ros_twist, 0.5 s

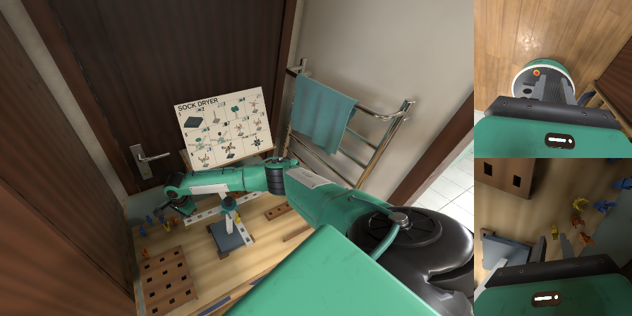R 629 -173 894, 0 1 -100, 94 34 0, 28. L 5 402 704, 0 0 -100, 100 3 0, 30. Base. Head -38 42. Camera 119 -51 1657, 59 -46 -66, -61 -79 0

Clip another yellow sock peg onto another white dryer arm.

right_twist: {linear: {x: 0.008, y: 0.001, z: -0.051}, angular: {x: -0.01, y: -0.01, z: -0.02}}
right_gripper: {position: 0.028}
left_twist: {linear: {x: 0.000, y: 0.000, z: 0.000}, angular: {x: 0.00, y: 0.00, z: 0.00}}
left_gripper: {position: 0.030}
cmd_vel: {linear: {x: 0.000, y: 0.000}, angular: {z: 0.000}}
head: {pan: 0.00, tilt: 0.00}
